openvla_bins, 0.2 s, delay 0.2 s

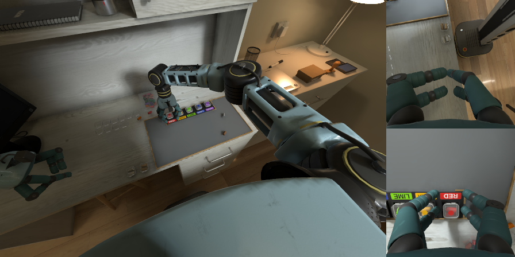R -115 -60 660, 6 66 75, -92 32 -21, 42, tips 19 -29 131, 19 29 131, -19 28 131, -19 -28 131. L -383 138 386, 41 42 81, 20 82 -53, 0, tips 1 0 132, 19 -13 105, -19 -13 106, -19 12 105. Base. Head -22 57. Camera 563, 0 -54 -84

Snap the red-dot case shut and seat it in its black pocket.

157 112 110 123 129 127 255 128 120 129 128 139 128 128 138 128 128 118 128 128 128 128 128 128 128 0 128 128 128 128 128 128 128 128 128 128 128 128 128 128 128 128 128
